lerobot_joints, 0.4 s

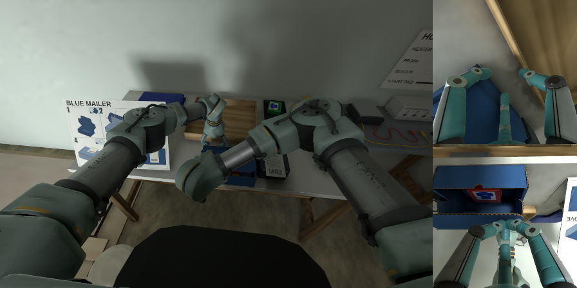R joints 85 -4 -115 110 76 -116 103, 480 73 165, 71 -1 -70, 37 86 35, 0, tips 0 -6 147, 7 5 147, -7 5 147. L joints 76 4 -100 40 -120 74 19, 677 78 69, 21 1 -98, 98 -2 21, 56, tips 0 36 147, 31 -18 147, -32 -18 147. Torso joints 437. Base. Head 6 48. Camera 106 9 690, 66 7 -75, 11 -99 0
{"right_j1.pos": 85.1, "right_j2.pos": -3.8, "right_j3.pos": -114.7, "right_j4.pos": 110.3, "right_j5.pos": 75.8, "right_j6.pos": -115.7, "right_j7.pos": 103.1, "right_grip.pos": 0, "right_thumb_x.pos": 0.0, "right_thumb_y.pos": -6.1, "right_thumb_z.pos": 146.7, "right_index_x.pos": 6.7, "right_index_y.pos": 4.7, "right_index_z.pos": 147.0, "right_middle_x.pos": -6.6, "right_middle_y.pos": 4.8, "right_middle_z.pos": 146.9, "left_j1.pos": 76.1, "left_j2.pos": 4.1, "left_j3.pos": -100.1, "left_j4.pos": 40.1, "left_j5.pos": -120.1, "left_j6.pos": 74.3, "left_j7.pos": 19.0, "left_grip.pos": 40, "left_thumb_x.pos": 0.0, "left_thumb_y.pos": 36.2, "left_thumb_z.pos": 147.0, "left_index_x.pos": 31.1, "left_index_y.pos": -17.7, "left_index_z.pos": 146.7, "left_middle_x.pos": -31.6, "left_middle_y.pos": -18.3, "left_middle_z.pos": 147.1, "t1.pos": 436.8, "forward.pos": 0.0, "left.pos": 0.0, "turn_left.pos": 0.0, "pan.pos": 6.3, "tilt.pos": 48.0}

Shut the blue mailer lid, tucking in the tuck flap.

{"right_j1.pos": 80.5, "right_j2.pos": -6.0, "right_j3.pos": -120.2, "right_j4.pos": 108.1, "right_j5.pos": 69.5, "right_j6.pos": -120.3, "right_j7.pos": 109.5, "right_grip.pos": 4, "right_thumb_x.pos": 0.0, "right_thumb_y.pos": 8.6, "right_thumb_z.pos": 137.6, "right_index_x.pos": -11.9, "right_index_y.pos": -6.4, "right_index_z.pos": 133.9, "right_middle_x.pos": 12.3, "right_middle_y.pos": -6.3, "right_middle_z.pos": 133.9, "left_j1.pos": 76.0, "left_j2.pos": 4.0, "left_j3.pos": -100.1, "left_j4.pos": 40.1, "left_j5.pos": -120.2, "left_j6.pos": 74.3, "left_j7.pos": 19.0, "left_grip.pos": 40, "left_thumb_x.pos": 0.0, "left_thumb_y.pos": 36.0, "left_thumb_z.pos": 147.0, "left_index_x.pos": 31.6, "left_index_y.pos": -17.5, "left_index_z.pos": 146.7, "left_middle_x.pos": -31.4, "left_middle_y.pos": -20.0, "left_middle_z.pos": 147.4, "t1.pos": 436.7, "forward.pos": 0.0, "left.pos": 0.0, "turn_left.pos": 0.0, "pan.pos": 6.1, "tilt.pos": 48.0}
